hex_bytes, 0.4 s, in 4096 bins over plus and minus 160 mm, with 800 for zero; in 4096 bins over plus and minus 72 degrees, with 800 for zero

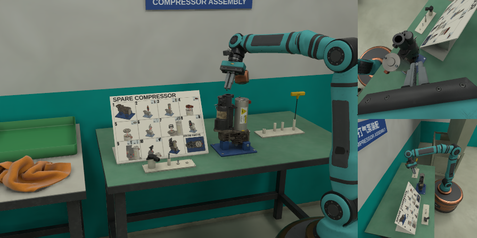R 230 418 1706, -29 82 -50, -87 -1 49, 7. Camera 1444, 0 32 95, 100 0 0

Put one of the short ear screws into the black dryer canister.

66B7F9BD891D7FE65DFF1
